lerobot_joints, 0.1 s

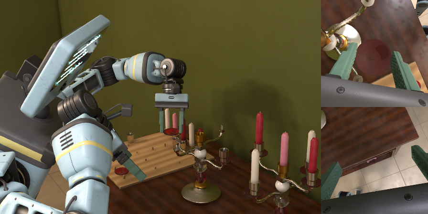R joints 123 46 -43 136 -87 110 -114, 401 -179 354, 54 20 -82, 34 -94 0, 110. L joints 139 58 -95 98 -57 86 -57, 502 259 248, -7 -42 -90, -99 14 1, 53. Torso joints 351. Base. Camera 493 -1256 928, -2 93 -37, 100 0 -4
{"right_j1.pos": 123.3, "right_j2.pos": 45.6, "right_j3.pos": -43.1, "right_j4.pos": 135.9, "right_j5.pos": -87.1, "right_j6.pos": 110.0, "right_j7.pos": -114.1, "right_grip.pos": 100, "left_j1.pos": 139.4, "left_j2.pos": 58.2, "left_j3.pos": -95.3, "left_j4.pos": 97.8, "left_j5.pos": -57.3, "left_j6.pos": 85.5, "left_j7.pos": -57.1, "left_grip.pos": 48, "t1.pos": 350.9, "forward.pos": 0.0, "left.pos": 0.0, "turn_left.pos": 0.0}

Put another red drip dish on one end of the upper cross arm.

{"right_j1.pos": 123.4, "right_j2.pos": 45.5, "right_j3.pos": -43.1, "right_j4.pos": 135.8, "right_j5.pos": -87.1, "right_j6.pos": 110.0, "right_j7.pos": -114.1, "right_grip.pos": 100, "left_j1.pos": 139.7, "left_j2.pos": 54.0, "left_j3.pos": -94.0, "left_j4.pos": 97.7, "left_j5.pos": -56.8, "left_j6.pos": 84.2, "left_j7.pos": -52.7, "left_grip.pos": 42, "t1.pos": 350.9, "forward.pos": -0.1, "left.pos": -0.1, "turn_left.pos": 0.0}
